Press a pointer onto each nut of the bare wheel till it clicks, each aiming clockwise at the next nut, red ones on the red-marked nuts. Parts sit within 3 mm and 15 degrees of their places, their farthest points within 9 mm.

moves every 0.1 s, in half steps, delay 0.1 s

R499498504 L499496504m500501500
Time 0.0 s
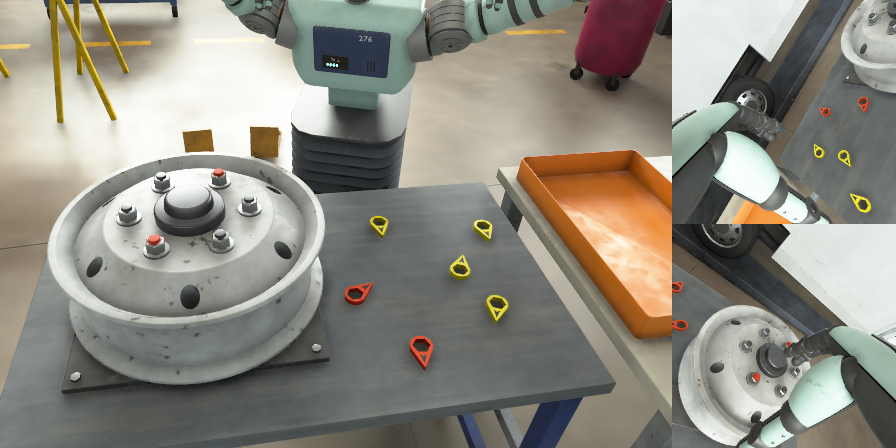C539 R478581510500600500483500401081t513490603i518589604m503590605e420564567 L576577513500600500517500599080t513510603i518411604m503410605e635579556

L500506502500506500500t500494501i500506501m500506500
L502522499500514500500t500489501i500511501m500512500
R500496502 L508542494500524500500t500488501i500512501m500512500
L511562490500532500500t500493500i500505500m500502500
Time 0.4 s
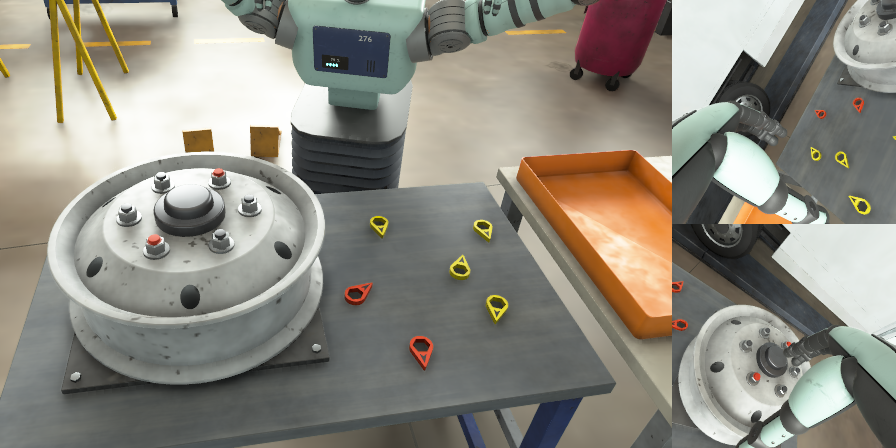C539 R478581510500600500483500401081t513490603i518589604m503590605e420564567 L576580512500600500522500598075t513505604i518418606m503417605e636581556

L514578487500536500500t500491500i500505500m500502500
L514588487500538500500t500499500i500501500m500503500
L514592485500538500500t500498500i500503500m500505500
L514592485500538500500t500498500i500501500m500501500
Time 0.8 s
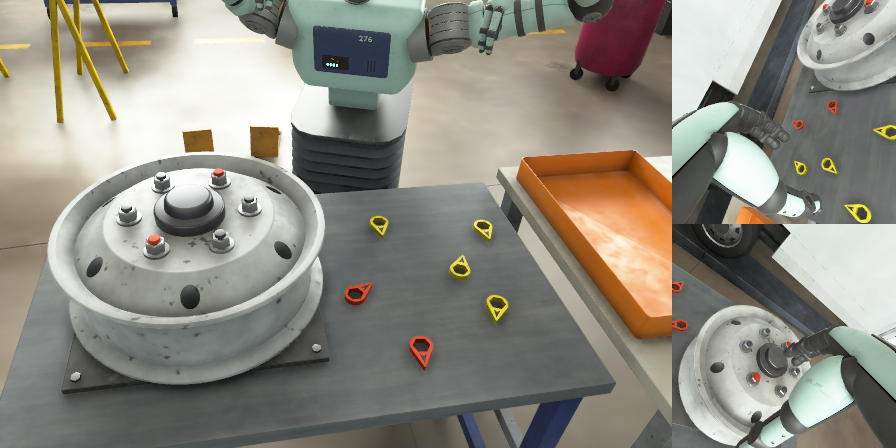C539 R478581510500600500483500401081t513490603i518589604m503590605e420564567 L579599509500600500549500587058t513495605i518425606m504424605e643592562

L514594485500538500500t500486499i500507500m500503500
L514594485500536502500t500499500i500501500
L514594485498536501500t500494500i500505500m500505500
L514594485498538500500t500506500i500498500m500501500e505518505
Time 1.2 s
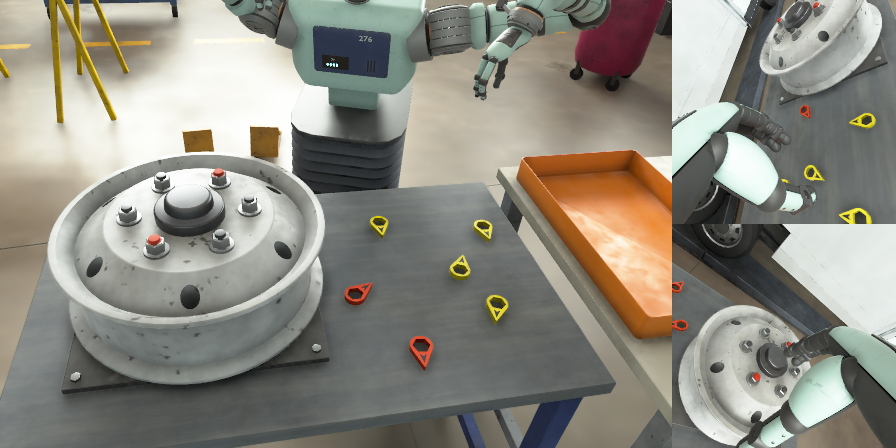C539 R478581510500600500483500401081t513490603i518589604m503590605e420564567 L583621505500600500571500570049t513489605i518429606m504427605e647598571

L514592485500538500500
L512592485500538500500
L512594485499538498500
L514594487499538498500
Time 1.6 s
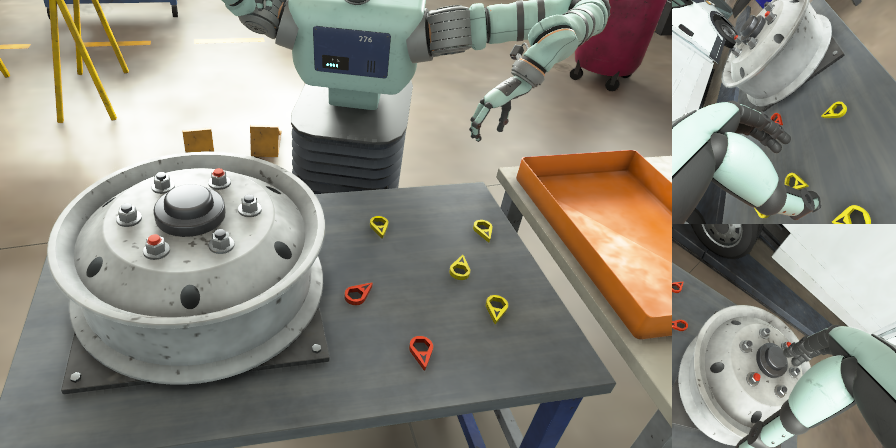C539 R478581510500600500483500401081t513490603i518589604m503590605e420564566 L586640501499600501587500550053t513493605i518428606m504428605e648601571

L514592485498536500500
L514592485498536500500
L514594485498538500500
L512592485498538500500
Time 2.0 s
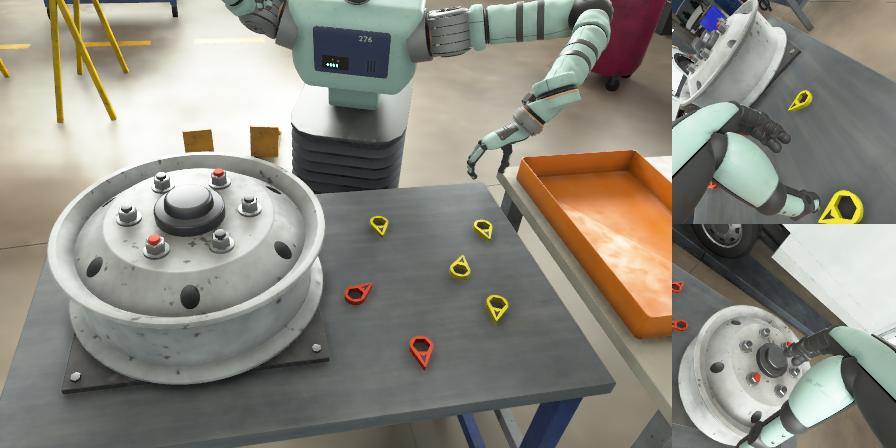C539 R478581510500600500483500401081t513490603i518589604m503590605e420564567 L589664497500600501598500521053t513494604i518427606m504427605e646600562

L512586486498536500500
L509576490498538500500
L506556493498534500500
L503536497498526500500
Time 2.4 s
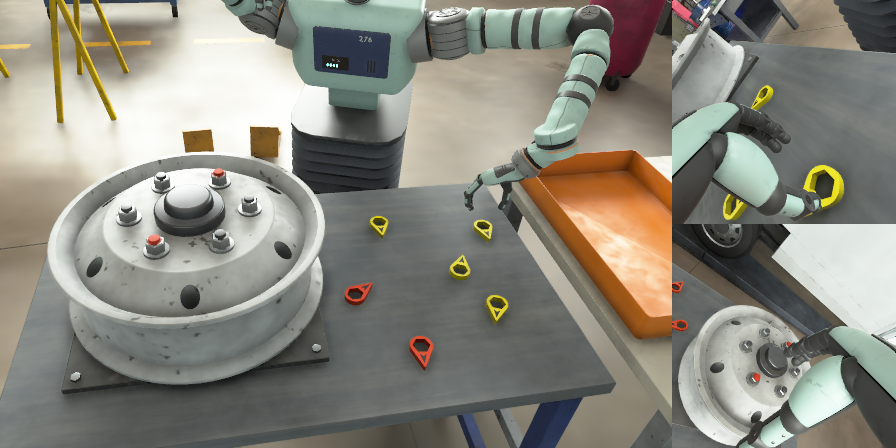C539 R478581510500600500483500401081t513490603i518589604m503590605e420564567 L592681494499600501600501496053t513494604i518427606m504427605e641602548

L500516500499516498500
L500502502499508498500
hold
hold
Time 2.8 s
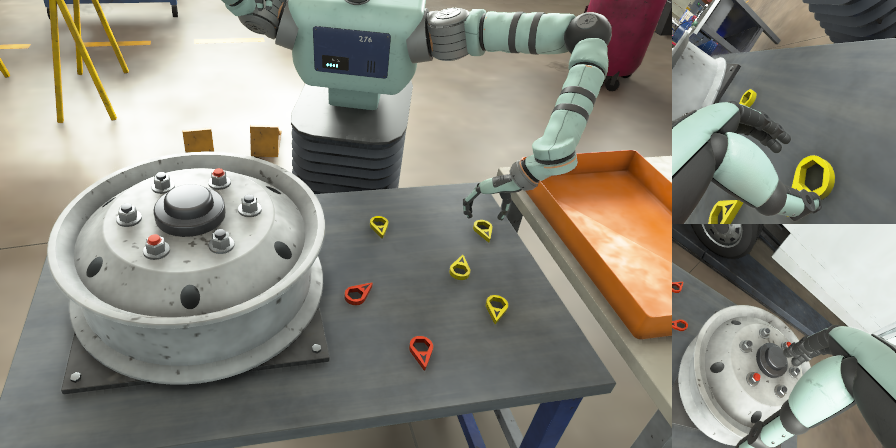C539 R478581510500600500483500401081t513490603i518589604m503590605e420564567 L592687493500600500598500482053t513494604i518427606m504427605e639604543

hold
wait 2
L497494503
hold
L499494504
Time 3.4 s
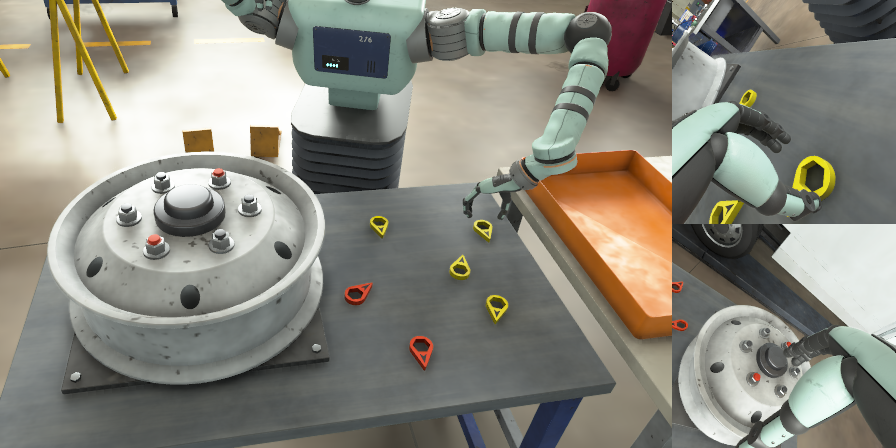C539 R478581510500600500483500401081t513490603i518589604m503590605e420564567 L592687493500600500598500482053t513494604i518427606m504427605e639604543

hold
hold
L498514501t500497500i500501500m500503500
L498532500500498500500t500495500i500504500m500505500
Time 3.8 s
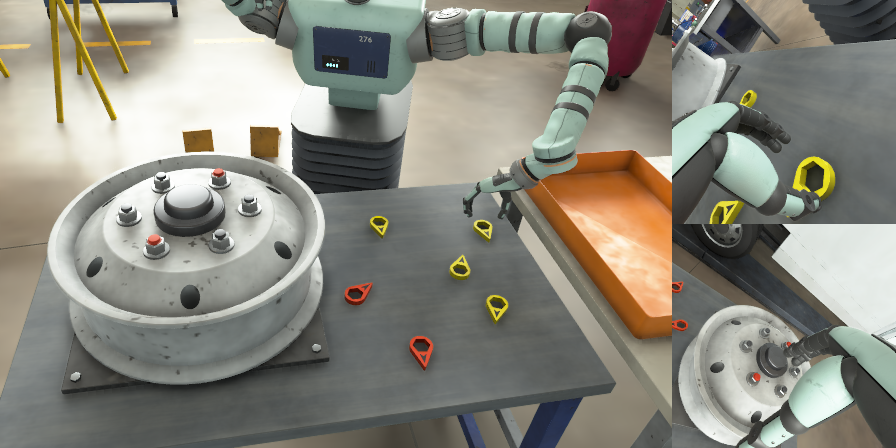C539 R478581510500600500483500401081t513490603i518589604m503590605e420564567 L592687494500600500598500482053t513494604i518427606m504428605e639603543

L498534500t500495500m500505500
L498526500t500495500i500504500m500505500
L500514502t500496500i500504500m500505500e500518492
L499504504t500496500i500505500m500505500e501514496
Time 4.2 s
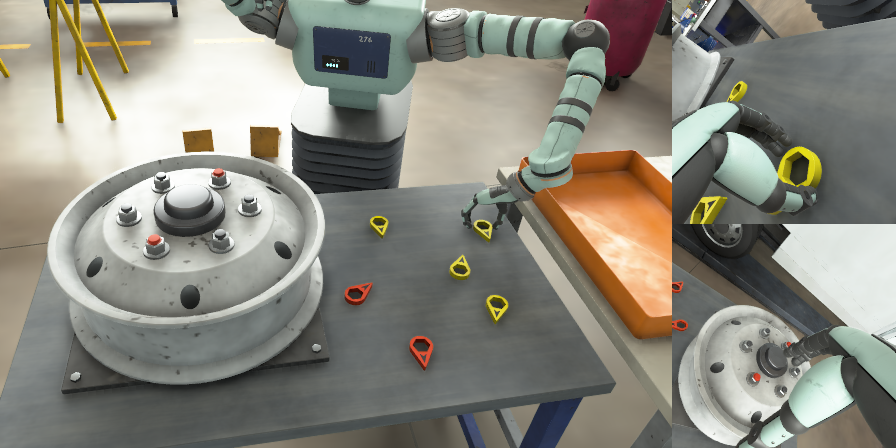C539 R478581510500600500483500401081t513490603i518589604m503590605e420564567 L592694493500600500598500483043t513488604i518432606m504434605e638606540

L499500504t500496500i500505500m500505500e497504495
Lt500501500i500506500m500501500
Li500506500
Li500506500m500499500
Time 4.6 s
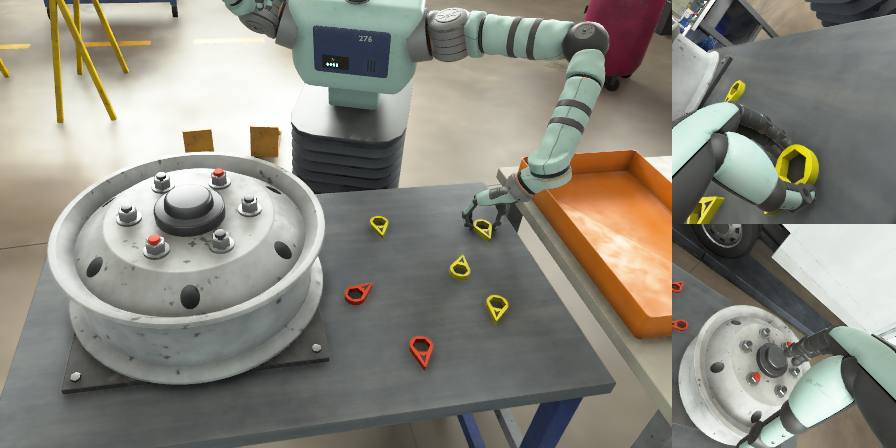C539 R478581510500600500483500401081t513490603i518589604m503590605e420564567 L592695493500600500598500483037t513487605i518437606m504437606e638608540

Li500507500
Lt500495500i500503499m500502500
Lt500489499i500506498m500504499
Lt501483497i500508497m500506498
